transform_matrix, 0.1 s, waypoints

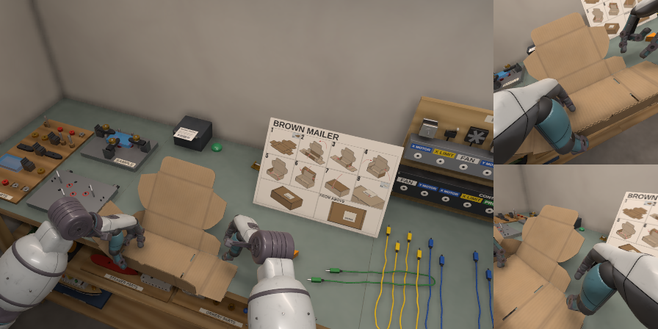R 815 -164 56, -10 44 -89, 94 34 6, 24, tips 21 27 153, 22 89 155, 9 54 93. L 699 94 27, -11 -21 -97, -99 2 11, 42, tips 24 -15 153, 21 -100 155, 9 -54 93. Base. Camera 195 -451 1009, 69 26 -68, 38 -92 3
right matrix: -0.333 0.937 -0.103 0.815 0.832 0.344 0.436 -0.164 0.444 0.060 -0.894 0.056; gripper: 0.024; thumb: 0.021 0.027 0.153; index: 0.022 0.089 0.155; middle: 0.009 0.054 0.093
left matrix: 0.008 -0.994 -0.109 0.699 -0.977 0.015 -0.210 0.094 0.211 0.108 -0.972 0.027; gripper: 0.042; thumb: 0.024 -0.015 0.153; index: 0.021 -0.100 0.155; middle: 0.009 -0.054 0.093
base: 0.000 0.000 0.000

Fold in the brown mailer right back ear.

right matrix: -0.328 0.940 -0.095 0.810 0.836 0.336 0.434 -0.142 0.440 0.063 -0.896 0.043; gripper: 0.023
left matrix: 0.010 -0.990 -0.140 0.701 -0.977 0.020 -0.211 0.095 0.211 0.139 -0.967 0.017; gripper: 0.046; thumb: 0.025 -0.016 0.154; index: 0.020 -0.113 0.155
